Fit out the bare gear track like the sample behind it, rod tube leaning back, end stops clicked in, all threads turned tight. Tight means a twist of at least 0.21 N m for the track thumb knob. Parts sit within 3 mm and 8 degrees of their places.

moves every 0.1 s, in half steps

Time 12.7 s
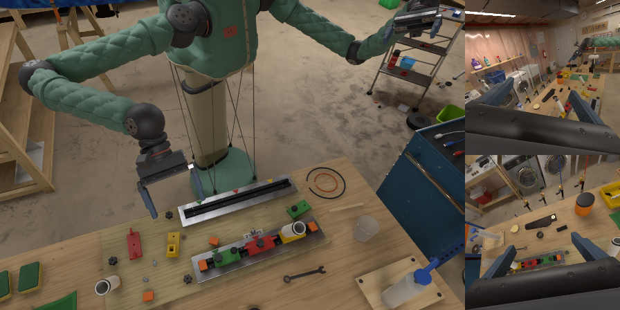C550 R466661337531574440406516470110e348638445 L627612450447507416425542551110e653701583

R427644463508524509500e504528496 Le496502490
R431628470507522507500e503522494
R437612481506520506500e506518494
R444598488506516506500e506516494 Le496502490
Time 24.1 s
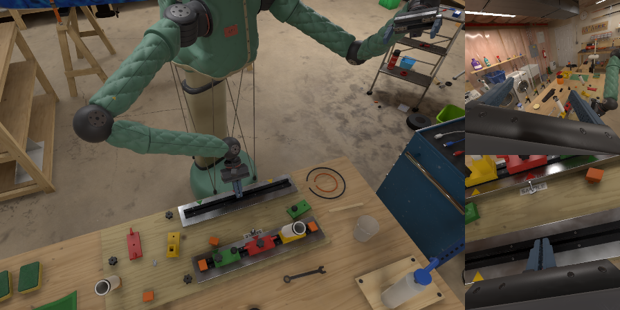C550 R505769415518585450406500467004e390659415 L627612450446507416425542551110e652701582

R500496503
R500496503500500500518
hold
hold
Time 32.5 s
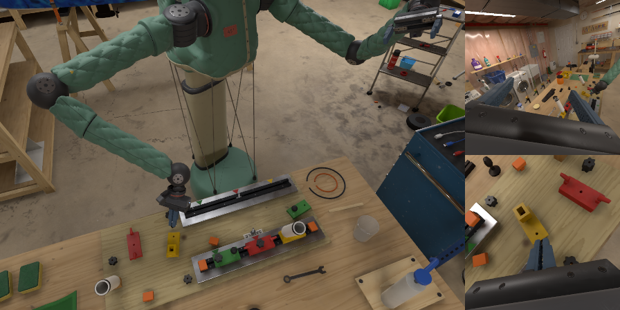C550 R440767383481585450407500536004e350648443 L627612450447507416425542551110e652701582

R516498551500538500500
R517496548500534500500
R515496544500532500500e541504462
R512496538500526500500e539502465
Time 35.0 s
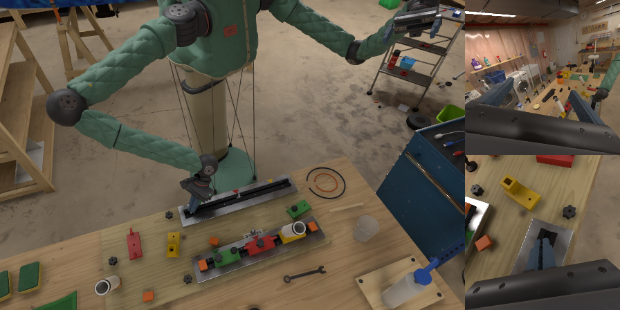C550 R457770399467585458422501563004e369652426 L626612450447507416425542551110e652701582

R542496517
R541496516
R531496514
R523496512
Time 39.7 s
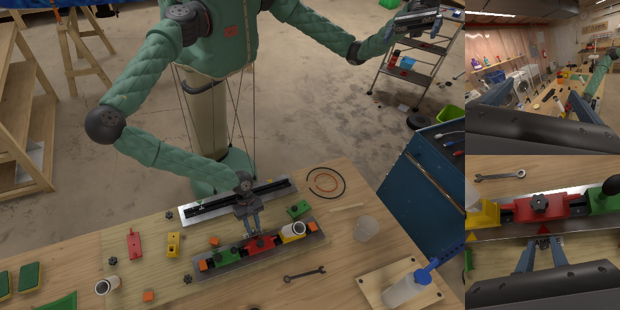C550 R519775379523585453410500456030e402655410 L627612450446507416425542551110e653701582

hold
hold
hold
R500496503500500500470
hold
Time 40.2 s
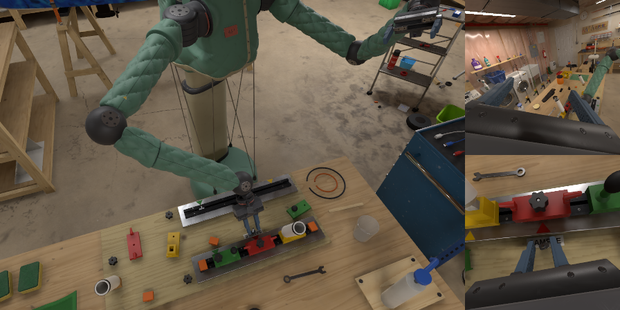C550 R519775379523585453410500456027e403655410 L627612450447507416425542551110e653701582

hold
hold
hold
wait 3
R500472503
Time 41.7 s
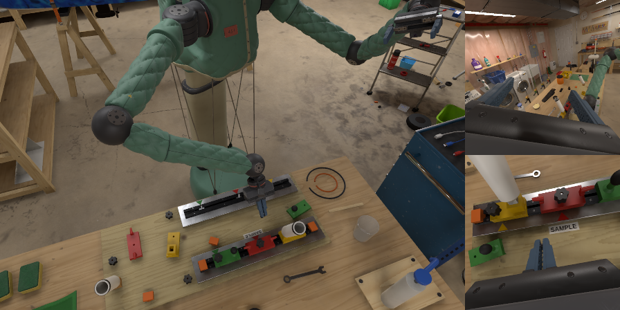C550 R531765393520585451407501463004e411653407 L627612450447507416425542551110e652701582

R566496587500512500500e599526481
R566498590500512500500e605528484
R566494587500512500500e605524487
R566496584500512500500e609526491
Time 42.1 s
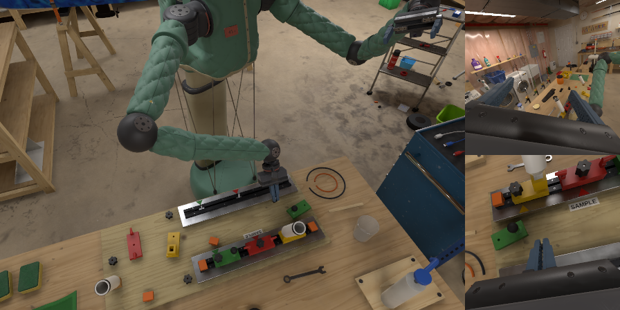C550 R544764410516585450404500471004e429658404 L627612450446507416425542551110e653700582

R567498588500512500500e613530495
R568498587500512500500e612532500
R566496584500512500500e607530504
R557498576500510500500e600528508
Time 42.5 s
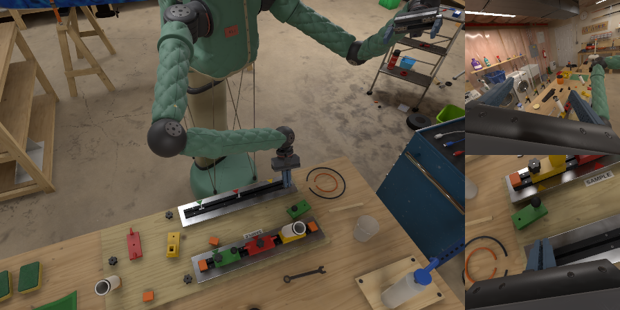C550 R558765427511585449402500479004e450663404 L627612450446507416425542551110e653701582

R546500564500508500500e583526511
R531508543500506500500e561526510
R518516527e542522509
R506514511
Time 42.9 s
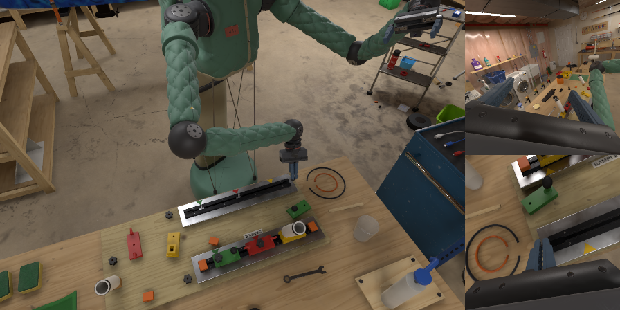C550 R566767436509585448401500484004e462668406 L627612451446507416425542551110e652701582

R500504503
hold
hold
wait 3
R497498500
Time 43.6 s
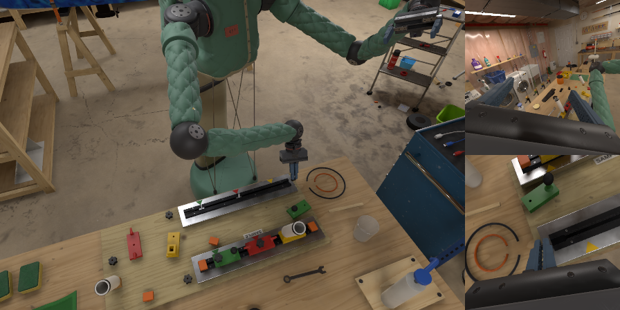C550 R566767437509585448401500484004e463668406 L627612451447507416425542551110e652700582

hold
hold
hold
R490506498
R483512497
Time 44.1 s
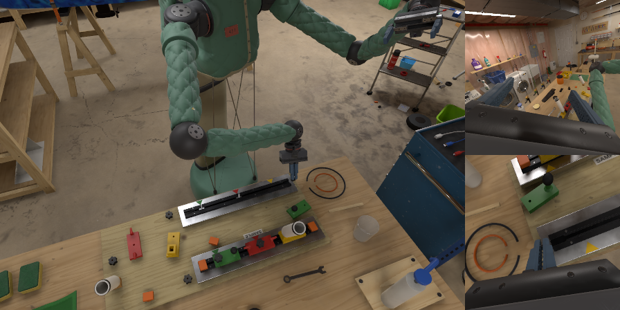C550 R565768436509585448401500484004e462668406 L627612451446507416425542551110e652700582

R475510494
R472502494
R473502493
R475502494
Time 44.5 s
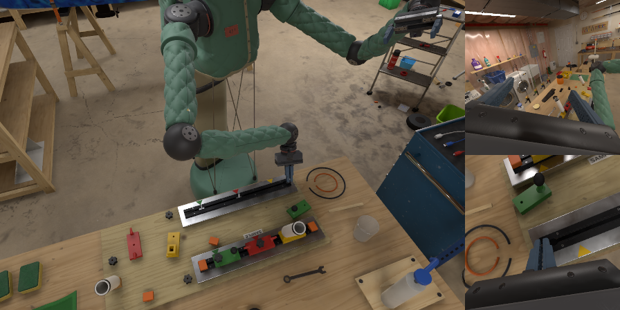C550 R561770435509585448401500484004e457669405 L627612451446507416425542551110e653700582

R475502494
R472502491
R468502490e479498498
R459500487e472492497
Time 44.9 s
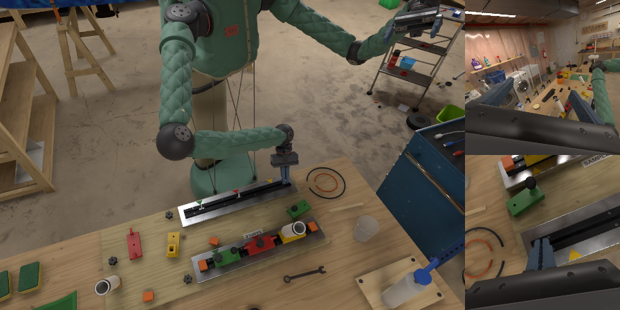C550 R555770433509585448401501483004e451668405 L627612451447507416425542551110e652700582

R452500485e463490497
R449500483
R455500485
R466498491
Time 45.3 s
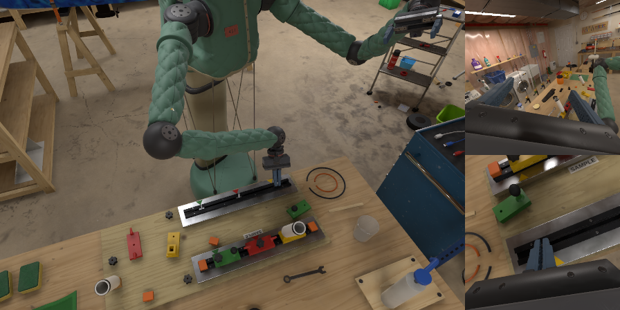C550 R546770430509585448401501484004e442666404 L627612450446507416425542551110e652700582

R483498497
hold
hold
hold
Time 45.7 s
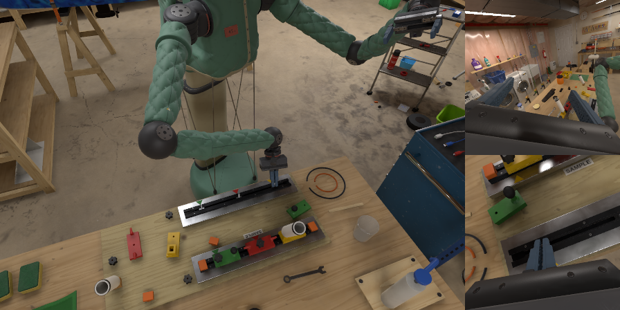C550 R544770429509585448401500484004e440666404 L627612450447507416425542551110e652700582

R499498501500500500518
hold
hold
R501498501
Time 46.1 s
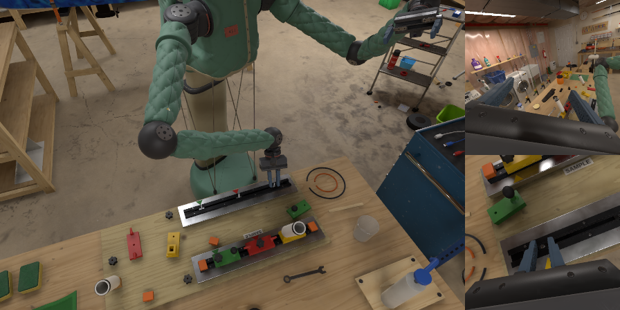C550 R544770429509585449401500484022e439666404 L627612450446507416425542551110e652700582

hold
hold
hold
hold
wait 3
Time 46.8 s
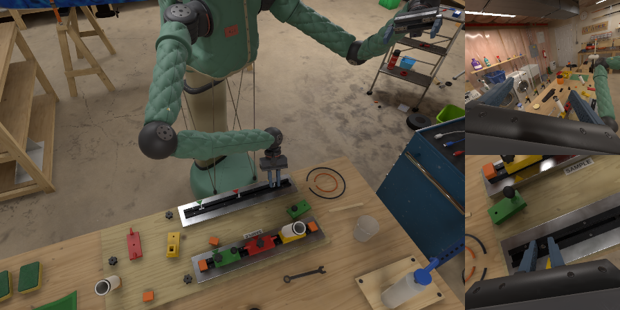C550 R544770429509585449401500484022e440666404 L627612450447507416425542551110e652700582

R506480500500492500540
R513466496500482500500
R518462490500472500500e492466494
R521474487500464500500e493468496
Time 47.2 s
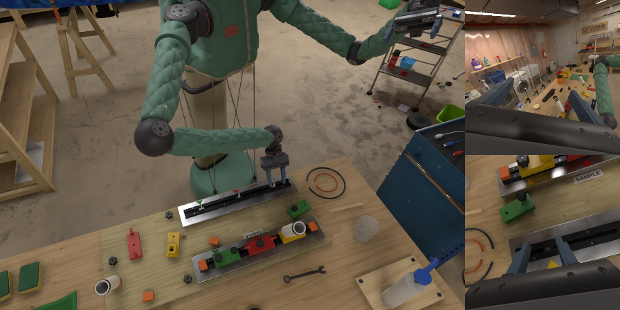C550 R547765427516585450405500470060e437662404 L627612450446507416425542551110e652700582

R526480486499460499500e492472497
R523486486500460500500e490478498
R524488488500460500500e492474497
R524490488500460500500
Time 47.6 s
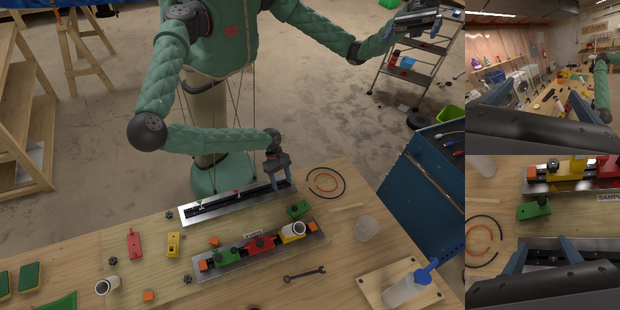C550 R551763424528585456415500447062e434656404 L627612450447507416425542551110e652701582

R524492488500460500500
R524494488500460500500
R524494488500460500500e503476497
R523494489500460500500
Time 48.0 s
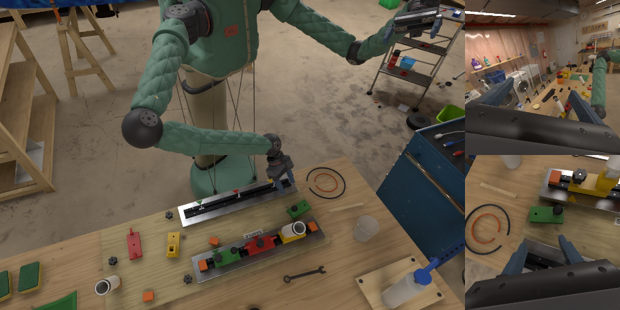C550 R556762421539585465433500425062e431652403 L627612450447507416425542551110e652700582

R523494489500458500500e500494500
R521498490500460500500e494504500
R521498490500460500500e506504500
R523496489500460500500e507500499
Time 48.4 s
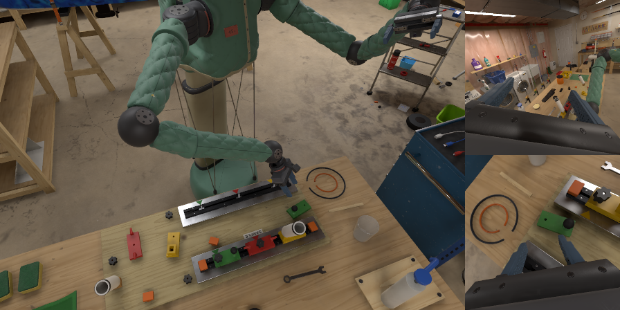C550 R562762418548585480461500408062e429650404 L627612450447507416425542551110e653700582

R523496489500460500500
R521498490500460500500e524486496
R521496490500460500500e530484496
R521498490500460500500e530490496
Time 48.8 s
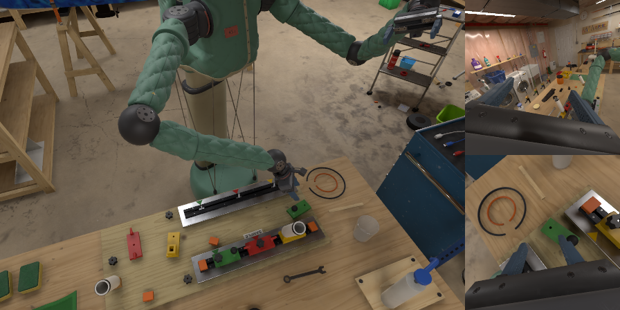C550 R566762415552586494489500401062e430648403 L627612450447507416425542551110e653701582

R520496492500460500500e535490496
R520500492500460500500e534506497
R520494489499460499500e531512497
R517500492500458500500e533520499
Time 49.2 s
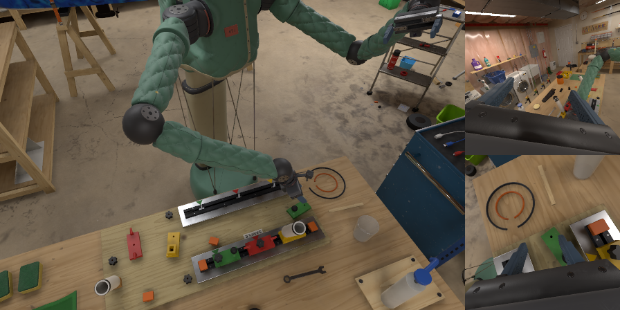C550 R570762413552585507513500401062e434647403 L627612450447507416425542551110e652700582

R517502492499458501500e533532499
R520496492500460500500e528534500
R516508496500462500500e534548500
R516500493500466500500
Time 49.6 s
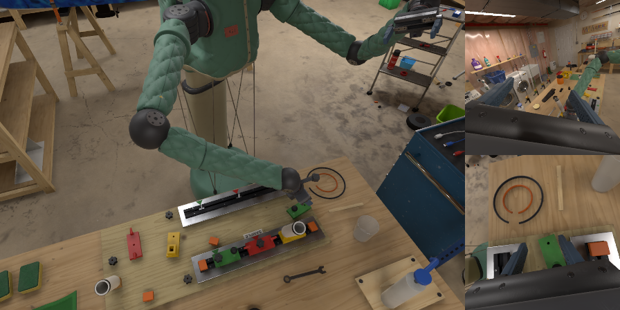C550 R574763410547585521540501408062e437652403 L627612450447507416425542551110e652700582

R511506494500472500500
R506508497500482500500
R501506501499490499500
hold
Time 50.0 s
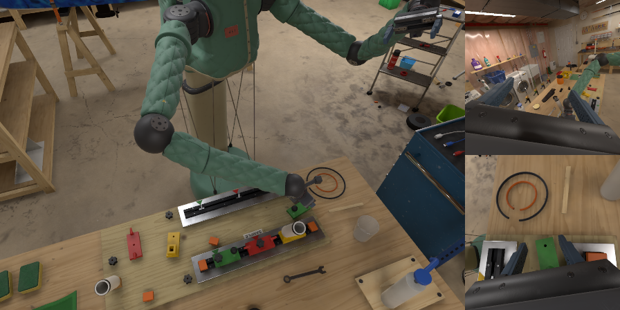C550 R575765409544585528553500416062e439657403 L627612450446507416425542551110e653700582

R500496503
hold
hold
hold
R500520503
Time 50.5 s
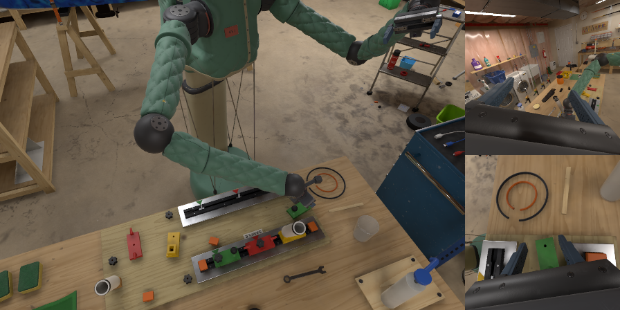C550 R575765409544585528553500415062e439657403 L627612450447507416425542551110e653701582

R500540503499502501500
R500550503
R500544503
R499536504500500500500
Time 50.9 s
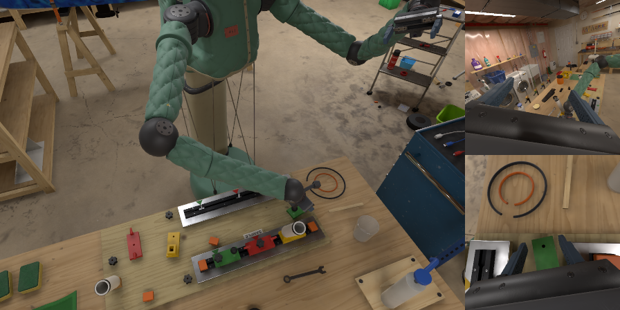C550 R576773409544586527553500415062e442662404 L627612450447507416425542551110e653700582

R499528504
R500512503
R500502503
hold
hold
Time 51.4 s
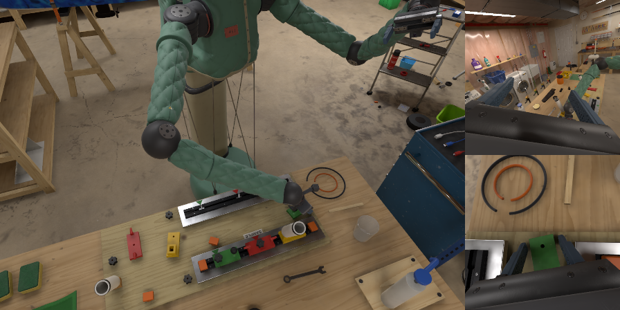C550 R575778409544585528553500415062e443664404 L627612450446507416425542551110e653700582

R500496503500500500460
R500496503500500500460
R500496503500500500460
R500496503500500500490
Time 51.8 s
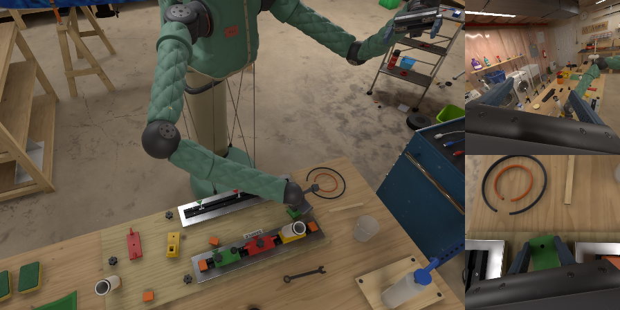C550 R576778409544585528553500415046e443664404 L627612450447507416425542551110e653701582

R500496503500500500490
R500496503499500501490
hold
hold
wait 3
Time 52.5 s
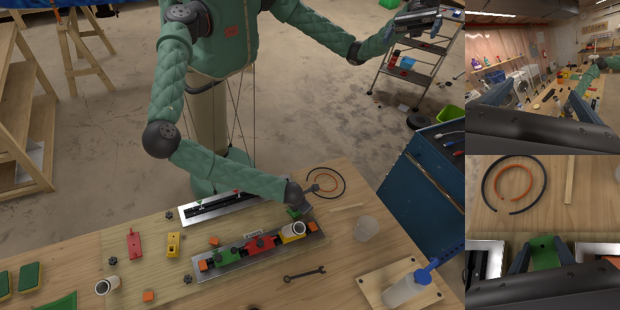C550 R576778409544586528553500415046e443664404 L627612450446507416425542551110e653700582

R496468501500504500500e507490499
R490440501500508500500e493466496
R479424498499520499500
R466432500500532500500
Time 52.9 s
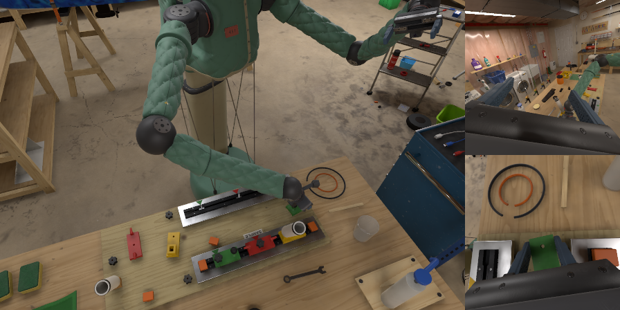C550 R574769409546586524547500412046e439657403 L627612450446507416425542551110e653701582

R458444497500540500500
R458464497500540500500
R459480498500538500500
R460486497500540503500e470496504
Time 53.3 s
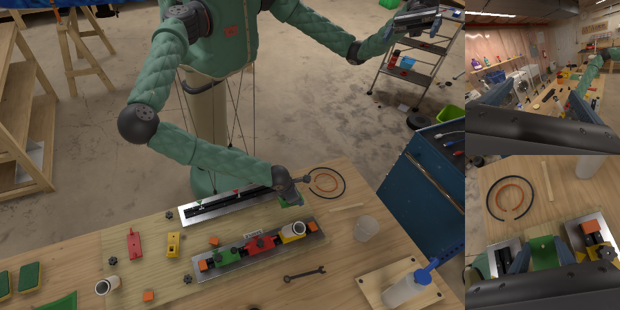C550 R565761407551585511521500402046e429646403 L626612451447507416425542551110e653701582

R458490497500542503500e459520507
R456494495500540500500
R453500495500540500500
R456494495500540500500
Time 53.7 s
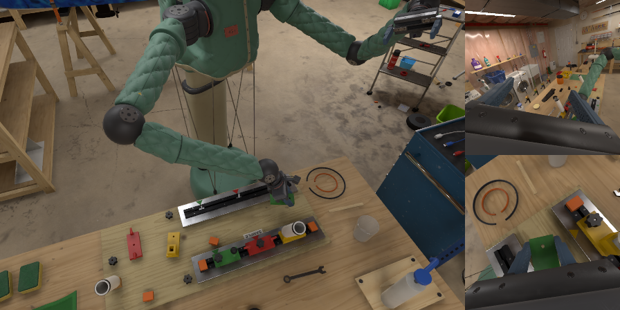C550 R556760406552586496492500400046e417650406 L627612450446507416425542551110e652700582

R456498498500540500500
R456496498500540500500
R456496498500540500500e477522508
R455498497500542500500e479516507
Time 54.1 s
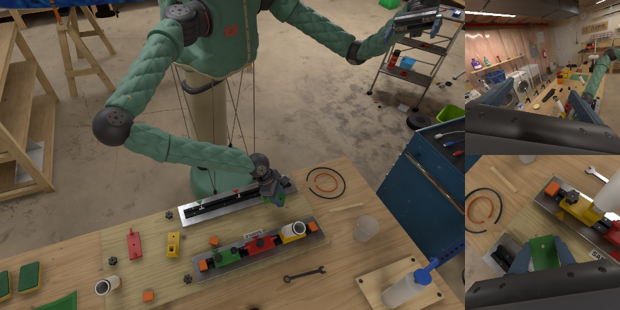C550 R547760405548586482464501407046e408655408 L627612450447507416425542551110e652701583

R456496498499540501500
R453498498499540501500
R455496497500540500500
R453498498500540500500
